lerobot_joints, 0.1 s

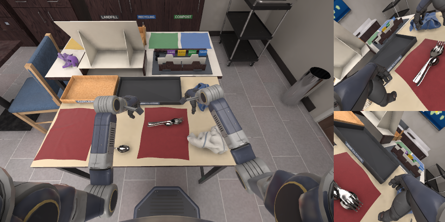R joints 26 28 -46 83 16 -66 7, 563 -125 81, 0 0 -100, 97 26 0, 80, tips 15 -1 125, 21 94 125, 4 94 125, -12 93 122, -27 91 108. L joints -2 12 1 99 8 -75 -13, 502 160 98, -1 0 -100, -97 25 1, 34, tips 15 -23 124, 21 -72 125, 4 -73 125, -13 -73 122, -28 -75 110. Torso joints 708. Base. Head 0 56. Camera 105 0 707, 56 0 -83, 0 -100 0
{"right_j1.pos": 26.2, "right_j2.pos": 27.9, "right_j3.pos": -46.4, "right_j4.pos": 83.3, "right_j5.pos": 16.1, "right_j6.pos": -65.9, "right_j7.pos": 6.8, "right_grip.pos": 83, "right_thumb_x.pos": 14.9, "right_thumb_y.pos": -0.8, "right_thumb_z.pos": 124.6, "right_index_x.pos": 20.8, "right_index_y.pos": 94.4, "right_index_z.pos": 125.4, "right_middle_x.pos": 4.2, "right_middle_y.pos": 94.3, "right_middle_z.pos": 125.3, "right_ring_x.pos": -12.4, "right_ring_y.pos": 92.7, "right_ring_z.pos": 121.6, "right_little_x.pos": -27.2, "right_little_y.pos": 91.2, "right_little_z.pos": 108.5, "left_j1.pos": -2.1, "left_j2.pos": 11.8, "left_j3.pos": 1.0, "left_j4.pos": 99.2, "left_j5.pos": 8.2, "left_j6.pos": -75.1, "left_j7.pos": -12.8, "left_grip.pos": 36, "left_thumb_x.pos": 15.3, "left_thumb_y.pos": -23.4, "left_thumb_z.pos": 124.1, "left_index_x.pos": 21.1, "left_index_y.pos": -71.8, "left_index_z.pos": 125.3, "left_middle_x.pos": 3.9, "left_middle_y.pos": -73.3, "left_middle_z.pos": 125.0, "left_ring_x.pos": -12.7, "left_ring_y.pos": -72.7, "left_ring_z.pos": 121.8, "left_little_x.pos": -27.8, "left_little_y.pos": -74.7, "left_little_z.pos": 109.5, "t1.pos": 707.7, "forward.pos": 0.0, "left.pos": 0.0, "turn_left.pos": 0.0, "pan.pos": 0.0, "tilt.pos": 56.1}

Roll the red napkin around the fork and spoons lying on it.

{"right_j1.pos": 25.4, "right_j2.pos": 27.8, "right_j3.pos": -46.5, "right_j4.pos": 82.8, "right_j5.pos": 15.4, "right_j6.pos": -65.2, "right_j7.pos": 7.9, "right_grip.pos": 74, "right_thumb_x.pos": 15.0, "right_thumb_y.pos": 3.5, "right_thumb_z.pos": 124.5, "right_index_x.pos": 20.8, "right_index_y.pos": 90.1, "right_index_z.pos": 125.5, "right_middle_x.pos": 4.2, "right_middle_y.pos": 89.3, "right_middle_z.pos": 125.3, "right_ring_x.pos": -12.4, "right_ring_y.pos": 88.3, "right_ring_z.pos": 121.6, "right_little_x.pos": -27.9, "right_little_y.pos": 89.4, "right_little_z.pos": 109.4, "left_j1.pos": -3.7, "left_j2.pos": 13.8, "left_j3.pos": 0.1, "left_j4.pos": 96.0, "left_j5.pos": 6.5, "left_j6.pos": -73.0, "left_j7.pos": -9.9, "left_grip.pos": 35, "left_thumb_x.pos": 15.3, "left_thumb_y.pos": -24.7, "left_thumb_z.pos": 124.0, "left_index_x.pos": 21.1, "left_index_y.pos": -71.6, "left_index_z.pos": 125.2, "left_middle_x.pos": 3.9, "left_middle_y.pos": -73.2, "left_middle_z.pos": 125.0, "left_ring_x.pos": -12.7, "left_ring_y.pos": -71.6, "left_ring_z.pos": 121.8, "left_little_x.pos": -27.8, "left_little_y.pos": -73.6, "left_little_z.pos": 109.5, "t1.pos": 707.7, "forward.pos": 0.1, "left.pos": 0.0, "turn_left.pos": 0.0, "pan.pos": -0.1, "tilt.pos": 56.1}
